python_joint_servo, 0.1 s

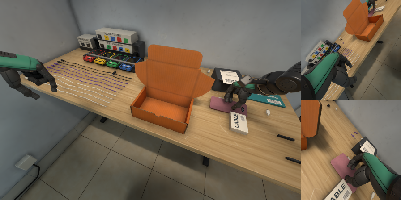R joints 48 78 -34 117 61 -66 37, 532 -338 841, -2 0 -100, 100 -1 -2, 26, tips 15 25 124, 24 67 125, 6 66 125, -10 41 66, -22 39 59. L joints 37 58 10 113 88 -98 -21, 469 329 959, 0 -1 -100, -67 74 -1, 18, tips 15 -24 124, 15 -71 126, 6 -43 74, -10 -41 66, -22 -39 60. Torso joints 156. Base. Head 0 31. Camera 195 0 1197, 71 0 -71, 0 -100 0
right.servo_j([0.835, 1.367, -0.587, 2.035, 1.064, -1.146, 0.643])
right.gripper.move(0.026)
right.move_thumb(0.015, 0.025, 0.124)
right.move_index(0.024, 0.067, 0.125)
right.move_middle(0.006, 0.066, 0.125)
right.move_ring(-0.010, 0.041, 0.066)
right.move_little(-0.022, 0.039, 0.059)
left.servo_j([0.650, 1.021, 0.183, 1.966, 1.543, -1.712, -0.361])
left.gripper.move(0.018)
left.move_thumb(0.015, -0.024, 0.124)
left.move_index(0.015, -0.071, 0.126)
left.move_middle(0.006, -0.043, 0.074)
left.move_ring(-0.010, -0.041, 0.066)
left.move_little(-0.022, -0.039, 0.060)
torso.move(0.156)
base.move(0.000, 0.000, 0.000)
head.move(0.002, 0.542)

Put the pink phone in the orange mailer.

right.servo_j([0.835, 1.367, -0.588, 2.036, 1.063, -1.146, 0.643])
right.gripper.move(0.019)
right.move_thumb(0.015, 0.029, 0.124)
right.move_index(0.024, 0.063, 0.125)
right.move_middle(0.006, 0.062, 0.125)
right.move_little(-0.021, 0.039, 0.060)
left.move_index(0.015, -0.070, 0.126)
left.move_ring(-0.010, -0.041, 0.065)
left.move_little(-0.021, -0.039, 0.060)
